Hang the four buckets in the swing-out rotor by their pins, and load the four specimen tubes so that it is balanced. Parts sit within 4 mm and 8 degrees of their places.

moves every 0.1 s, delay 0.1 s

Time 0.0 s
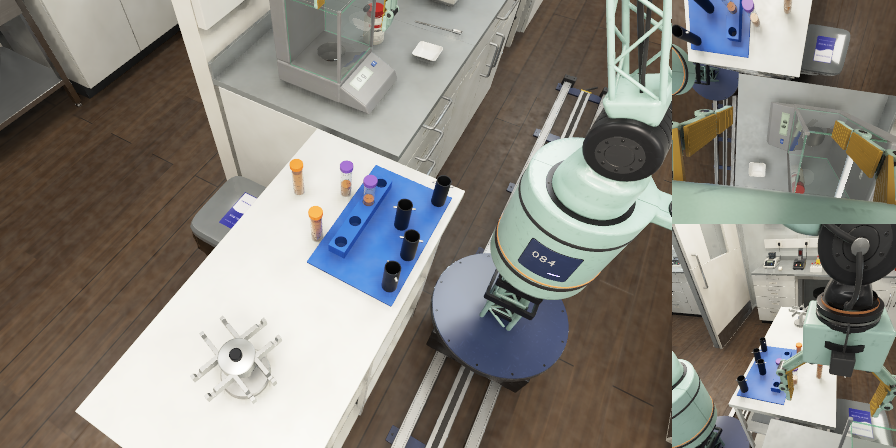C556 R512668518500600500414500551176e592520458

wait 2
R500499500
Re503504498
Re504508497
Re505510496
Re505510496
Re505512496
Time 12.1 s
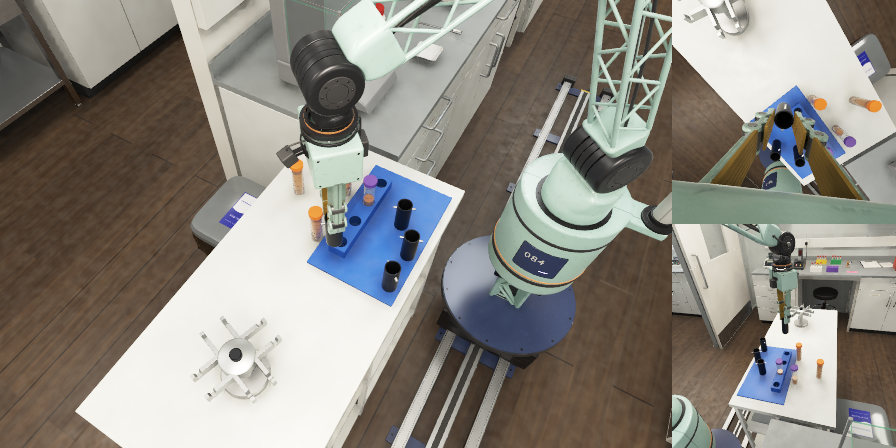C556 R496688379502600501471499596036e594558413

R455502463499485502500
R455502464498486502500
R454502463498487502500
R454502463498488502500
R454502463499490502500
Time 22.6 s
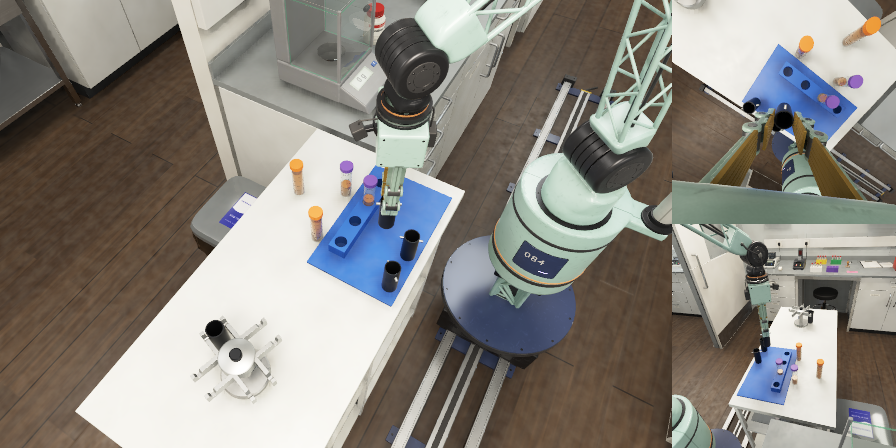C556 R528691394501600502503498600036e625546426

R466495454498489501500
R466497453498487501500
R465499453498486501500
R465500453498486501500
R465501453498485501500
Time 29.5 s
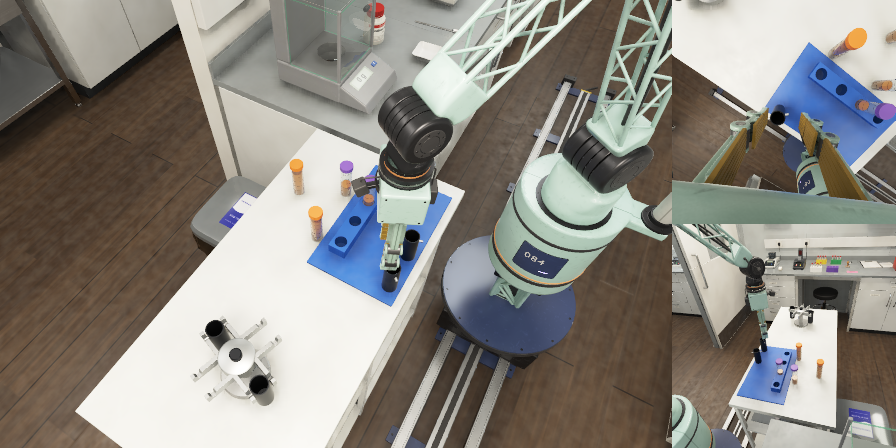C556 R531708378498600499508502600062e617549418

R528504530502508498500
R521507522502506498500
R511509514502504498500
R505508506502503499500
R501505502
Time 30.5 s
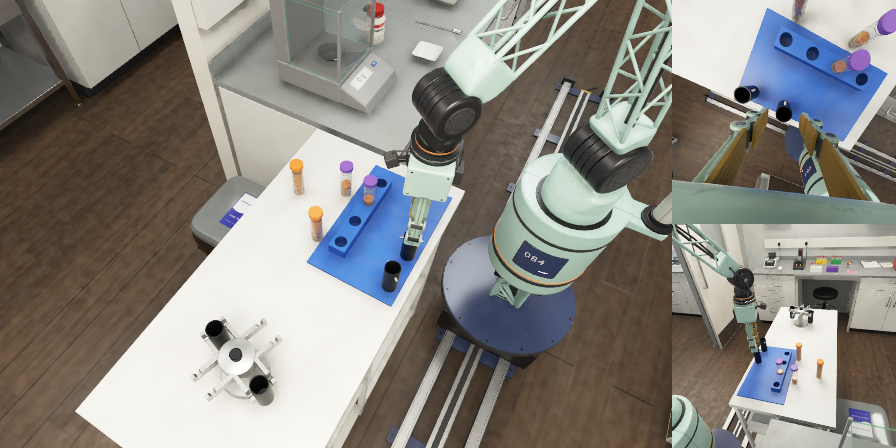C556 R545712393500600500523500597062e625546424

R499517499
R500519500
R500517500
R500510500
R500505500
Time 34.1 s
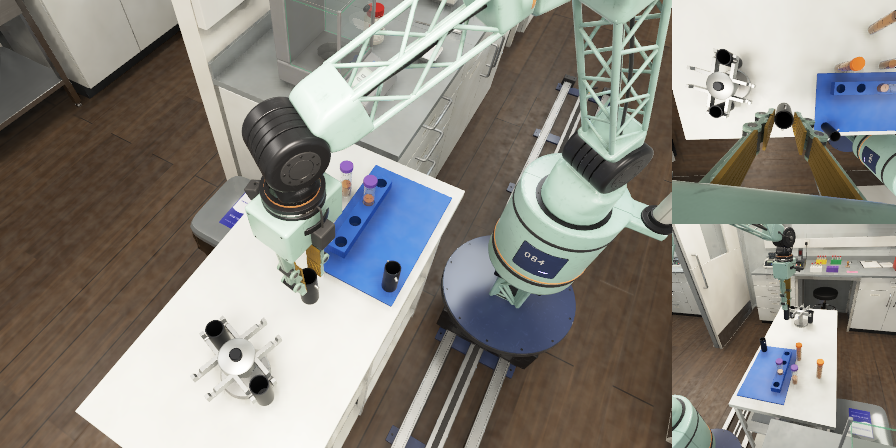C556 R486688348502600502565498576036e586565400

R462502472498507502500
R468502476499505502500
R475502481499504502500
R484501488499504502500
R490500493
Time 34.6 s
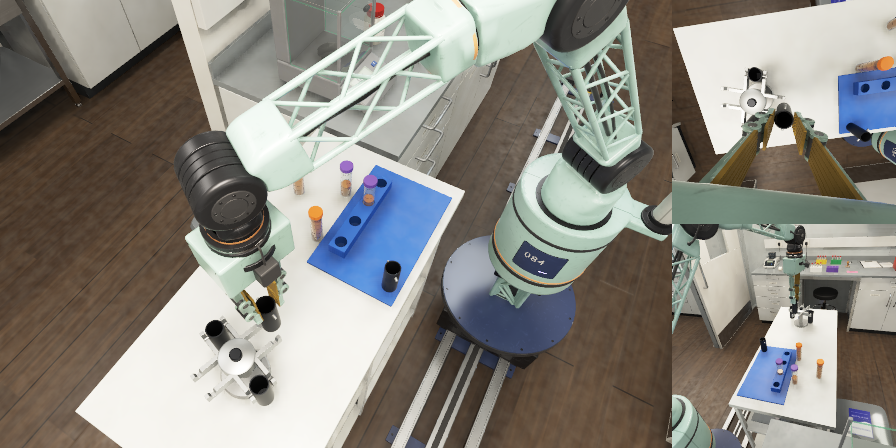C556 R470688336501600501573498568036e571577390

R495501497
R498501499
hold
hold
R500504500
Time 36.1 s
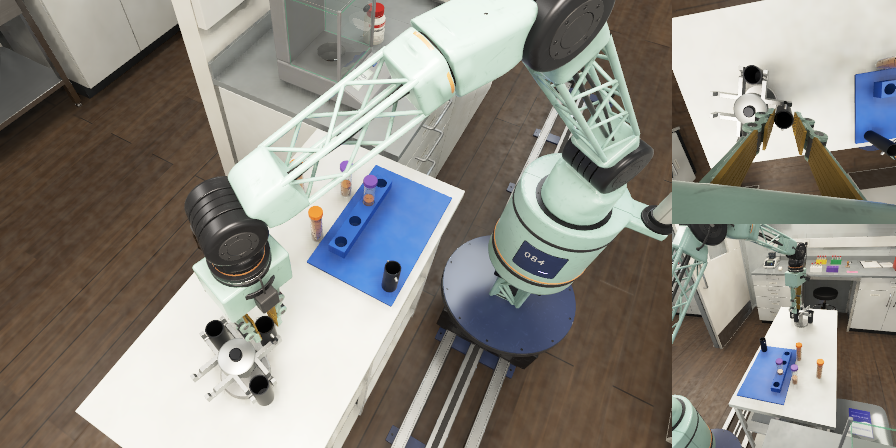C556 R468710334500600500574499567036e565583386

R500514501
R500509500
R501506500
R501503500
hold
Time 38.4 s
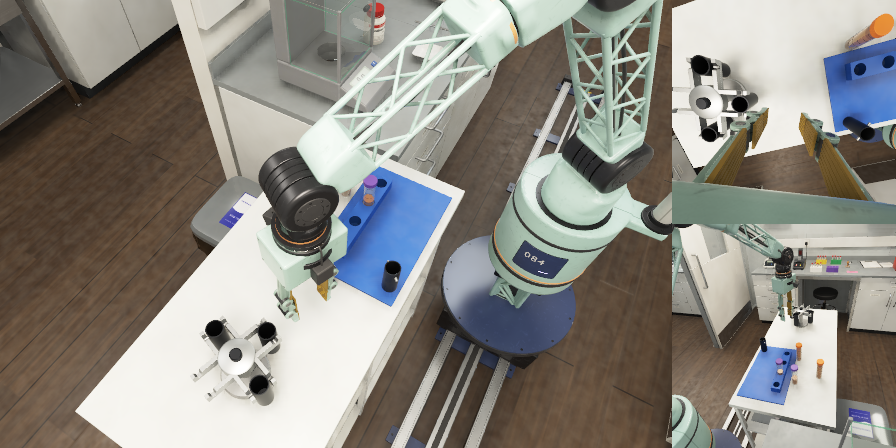C556 R493707349498600499582502558062e588564399

R548499528501510498500
R547499527501510498500
R547499527501510497500
R544500526501510497500
R541501524501508498500
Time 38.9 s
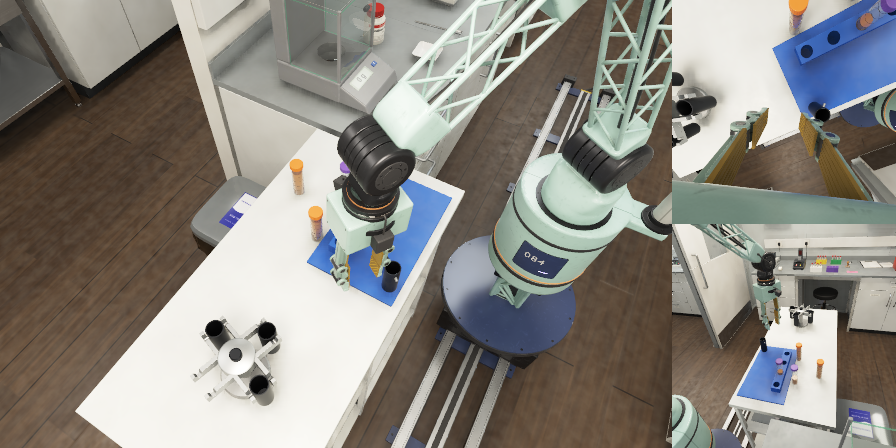C556 R519708364498600499591502541062e607553410

R534504519501506498500
R525508514501505497500
R514510508502504497500
R506509504
hold
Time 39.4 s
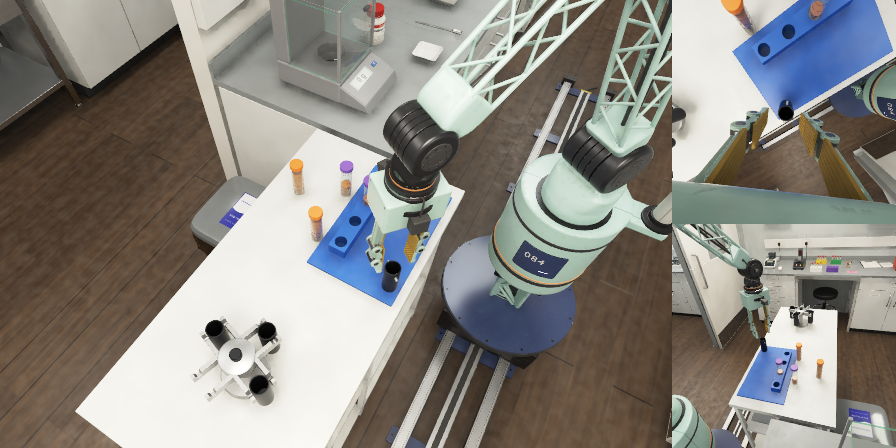C556 R532711372499600499595501532062e614550414

R500502500500500499500
hold
hold
R500505500
R500510500
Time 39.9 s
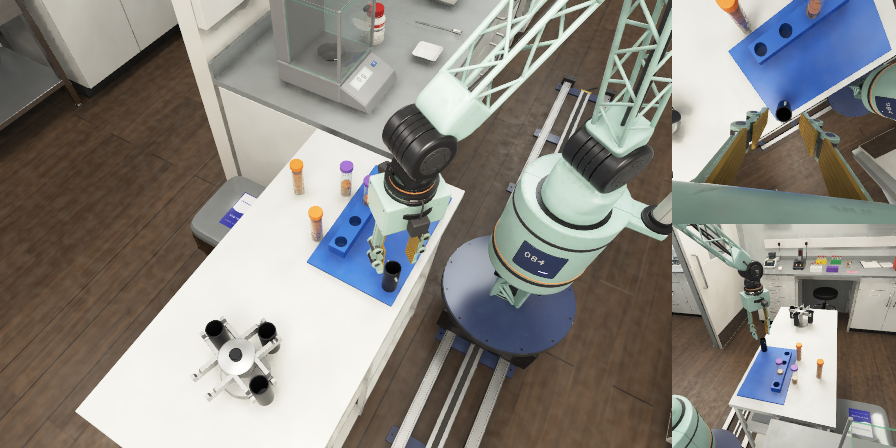C556 R533712373500600500595500532062e613551413

R499517499
R500519500
R500516500
R500510500
hold
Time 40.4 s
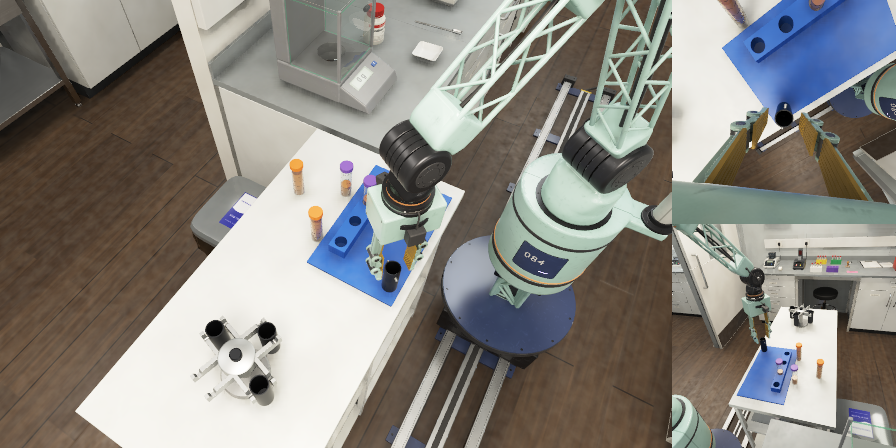C556 R533720373501600500595499532062e608553411

R500501500
hold
R500500500500500500465
hold
hold
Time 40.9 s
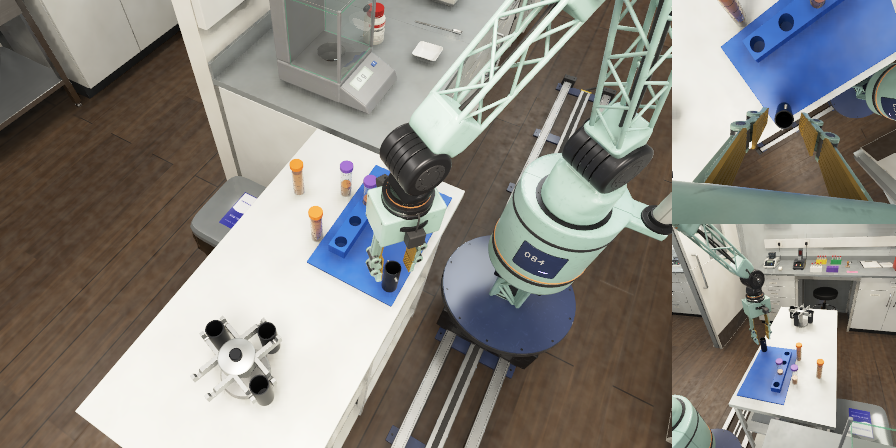C556 R533721373500600500595500532062e607553410

hold
hold
hold
hold
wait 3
R500495500
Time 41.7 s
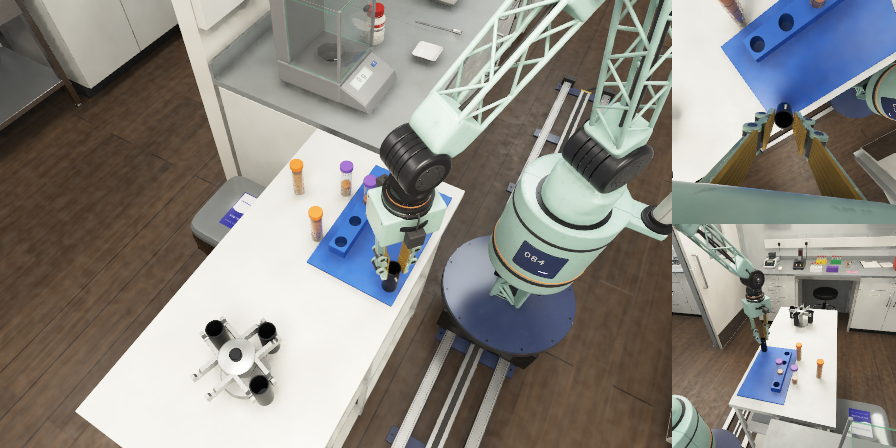C556 R533721373500600500595500532036e607553410

R500489500
R500480500
R499473499
R496464497
R490458493
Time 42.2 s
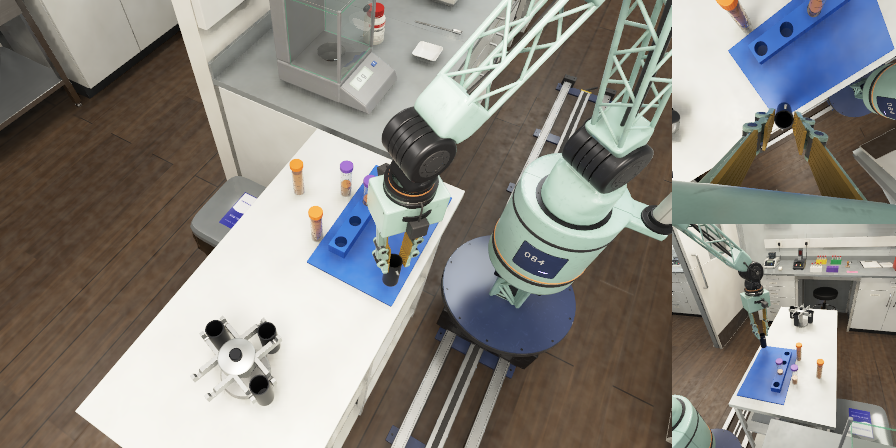C556 R532711372500600500595500532036e612551413

R479458486500499500500
R469463480500497500500
R462471475501497499500
R458478472500496500500
R456484470500495500500
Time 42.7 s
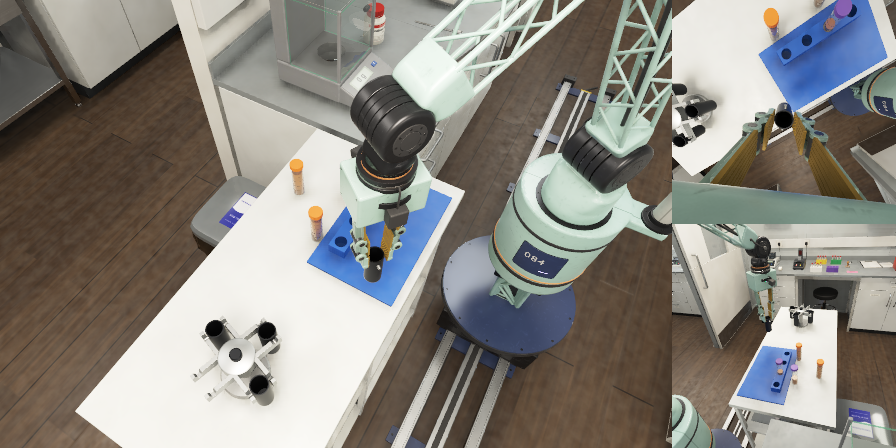C556 R516690361501600501593499536036e609553410

R454488470499495501500
R453492469499494502500
R454494469499493502500
R454496468499492502500
R453498468499492502500
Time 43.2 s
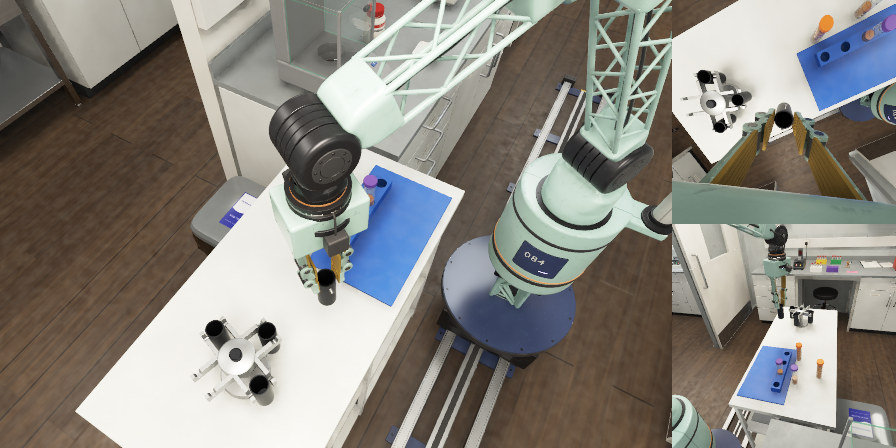C556 R495685346502600501589498545036e593561401

R453500468498492502500
R452501469498492502500
R452502469499493502500
R452502469499493502500
R453503468499493502500
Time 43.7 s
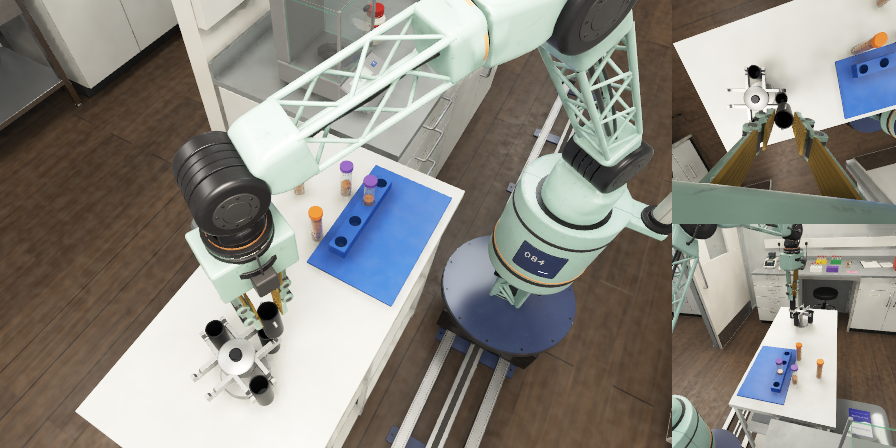C556 R470684330502600501582498558036e572577388

R453503469499494502500
R456503471499495502500
R459504473499496502500
R466506477499497502500
R473510482499497501500
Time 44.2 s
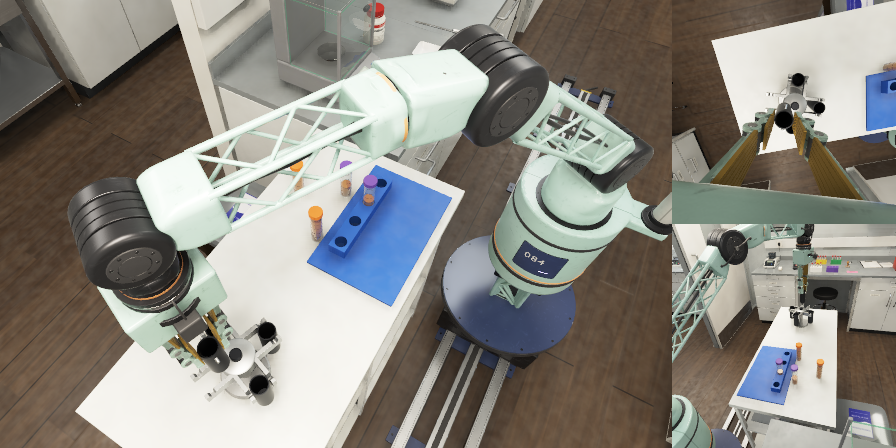C556 R446685313501600501575498566036e547608372

R483510489
R491510494499499501500
R497506498
hold
hold
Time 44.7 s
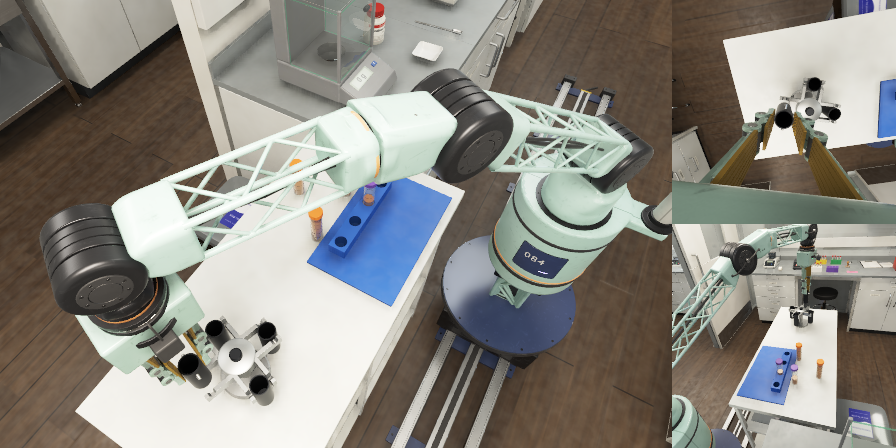C556 R441689310500600500574500567036e543615369

hold
R499504500
R499509500
R500513500
R500513500
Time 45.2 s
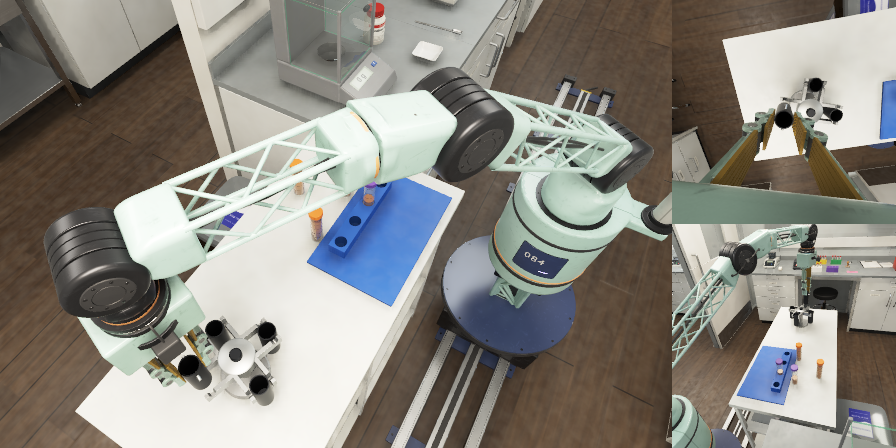C556 R441692310501600500574499567036e543615369

R500514500
R500517500
R500524500
R500530500
R500530500
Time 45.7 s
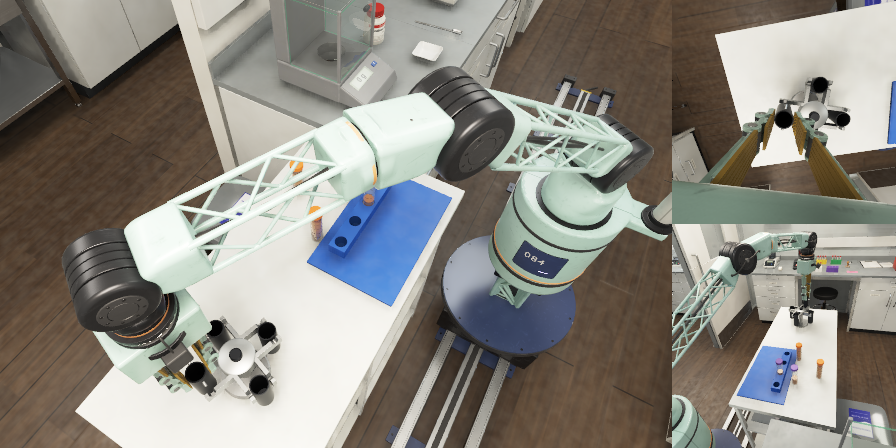C556 R441702310501600500574499567036e543615369

R500526500
R500520500
R500515500
R500509500
R500505500
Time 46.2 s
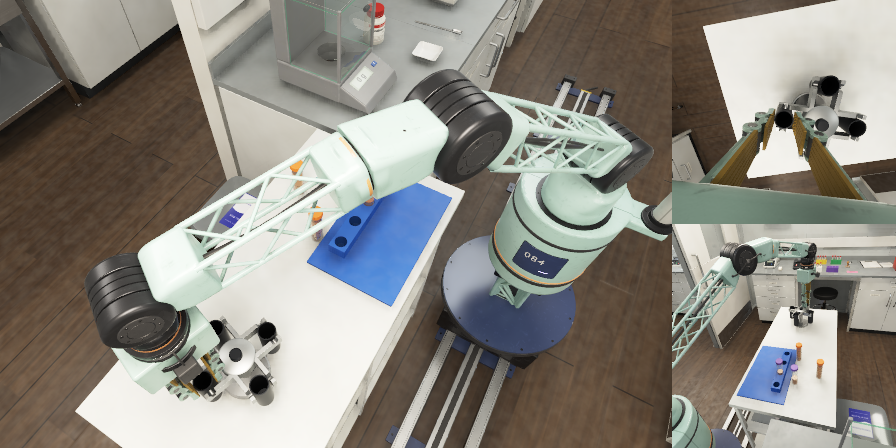C556 R441714310500600500574500567036e542616369

hold
R500501500
hold
hold
R500500500500500500515
R500500500500500500505
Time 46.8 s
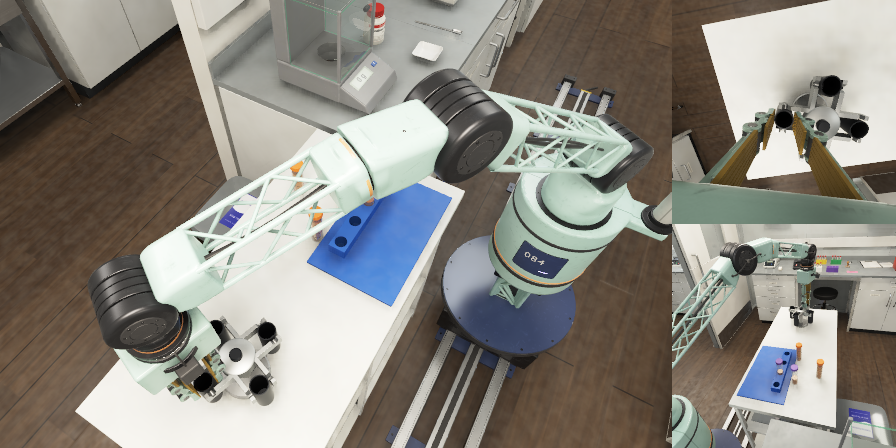C556 R441715310500600500574500567036e542616369

hold
hold
hold
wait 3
R500496500
R501490500500500500521
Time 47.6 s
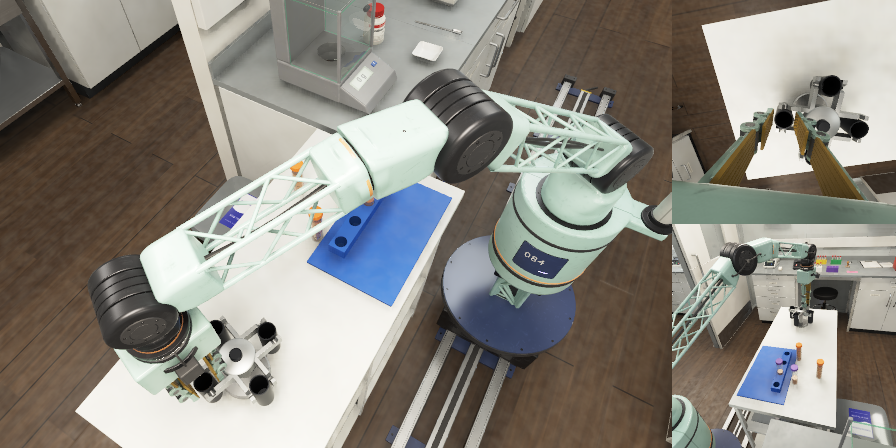C556 R441714310500600500574500567041e542616369

R502484503
R504481508
R510484520
R516488532
R521493541
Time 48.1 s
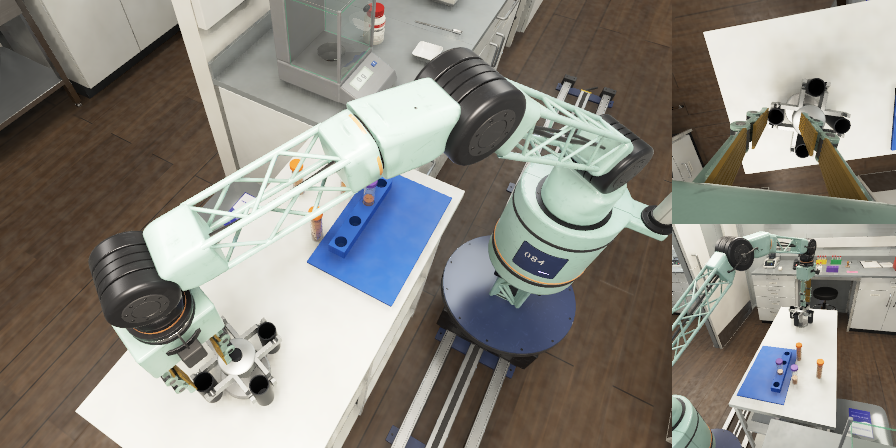C556 R444707316500600500574500567062e545610372

R523496545
R525498547
R524499548
R525499548
R524498548
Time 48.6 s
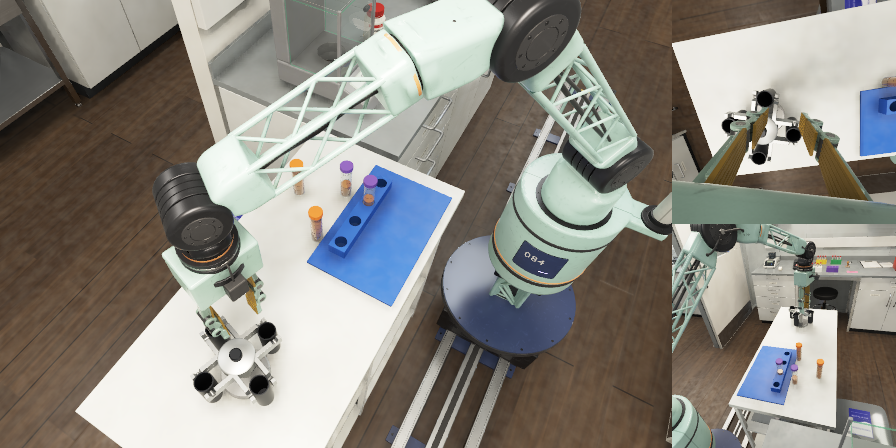C556 R457706341499600499574502567062e558588388

R524498547
R524499547
R524499547
R524499548
R524499548
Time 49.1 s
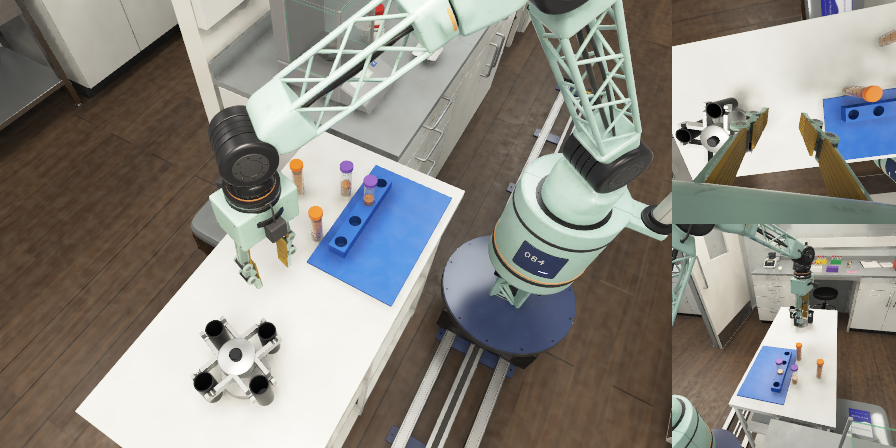C556 R471706369499600499574502567062e573571406

R524499548
R524499548
R523500546
R522500544
R520499541
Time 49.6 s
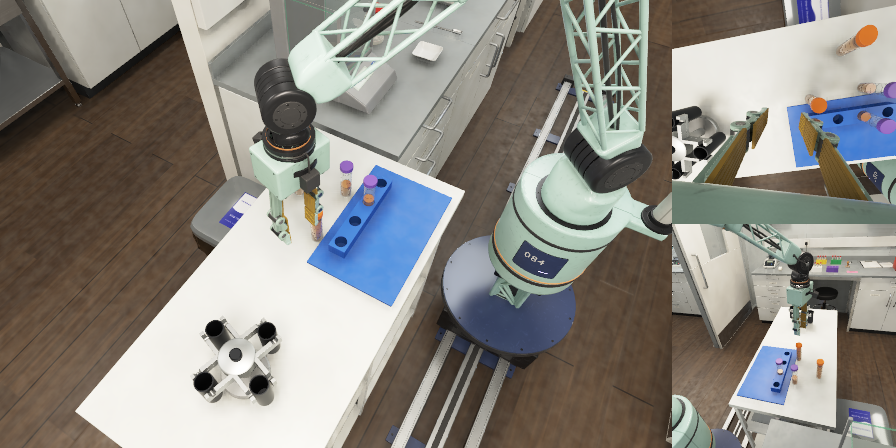C556 R483706392499600498574502567062e582563417

R516499534
R512501526
R508503517
R504503509
R501503503
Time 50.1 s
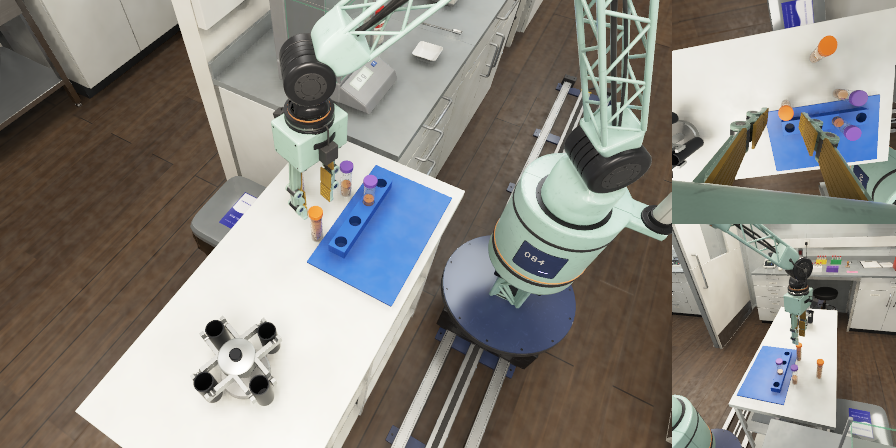C556 R490706406499600499574501567062e589559425

hold
R500500500
hold
hold
R500503500
R500507500
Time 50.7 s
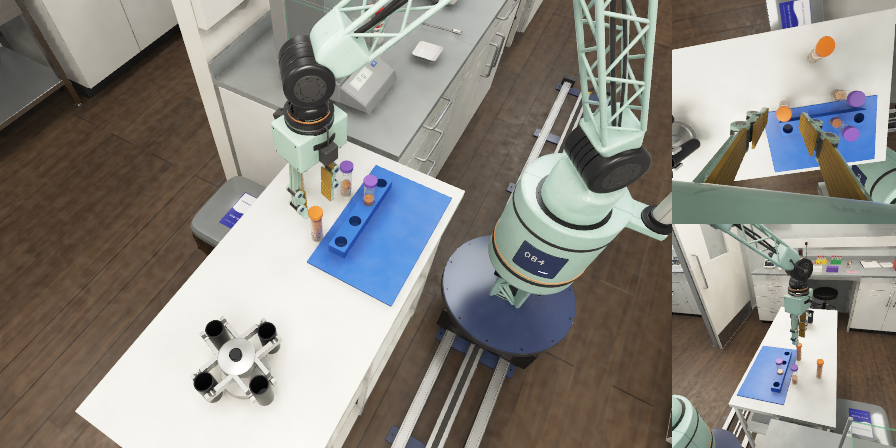C556 R490707407500600500574500567062e588559424

R500513500
R500516500
R499517500
R500515500
R500511500
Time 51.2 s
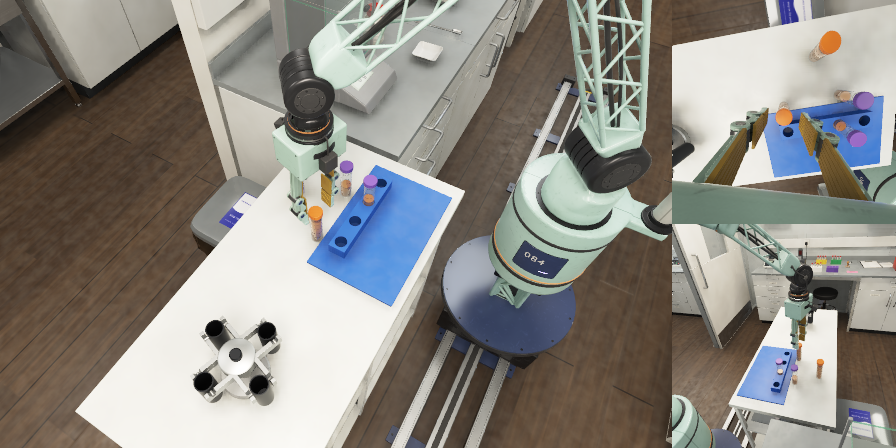C556 R490713407500600500574500567062e585561424

R500507500
hold
hold
hold
R500500500500500500462
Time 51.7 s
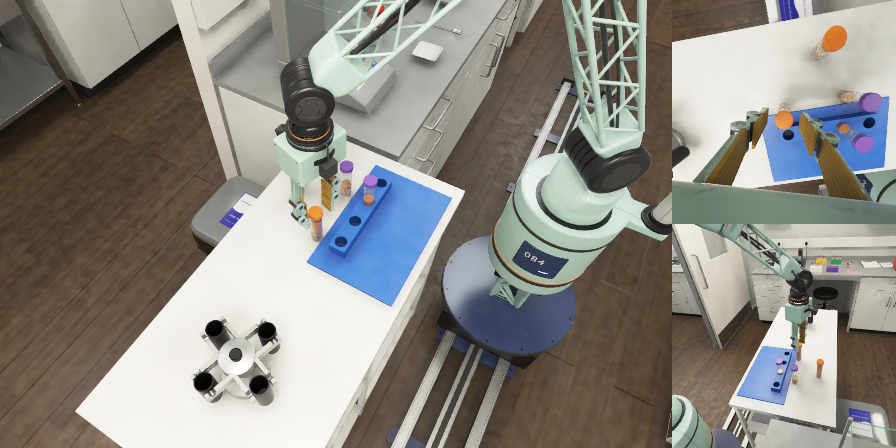C556 R490717407500600500574500567062e583562424

hold
hold
hold
hold
hold
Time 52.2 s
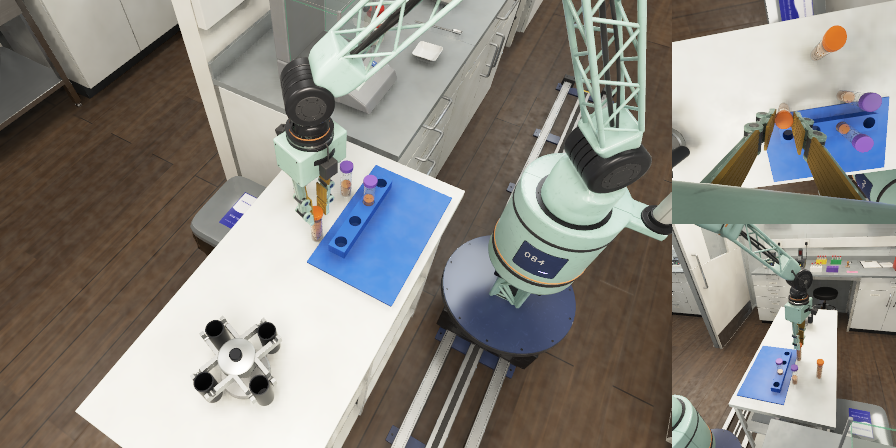C556 R490717407500600500574500567032e583562424

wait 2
R500495500
R500488500
R500480500
R500474499
R499465494
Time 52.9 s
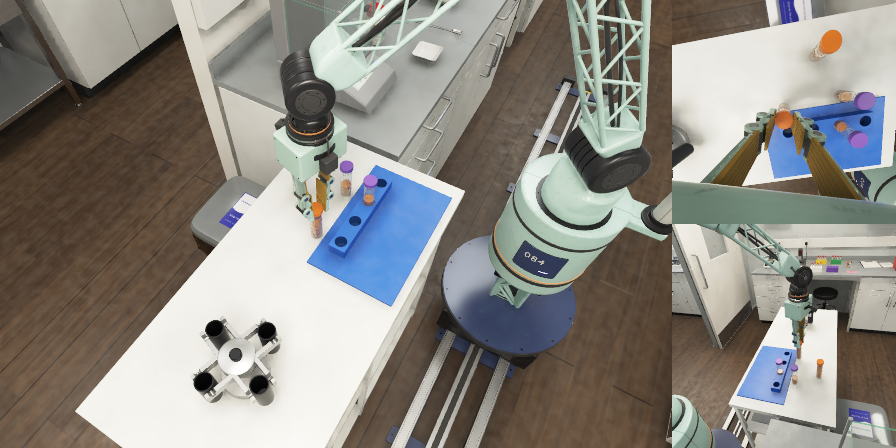C556 R490711407500600500574500567032e587560424

R497458487
R494459475
R490465464
R488473455
R488479451
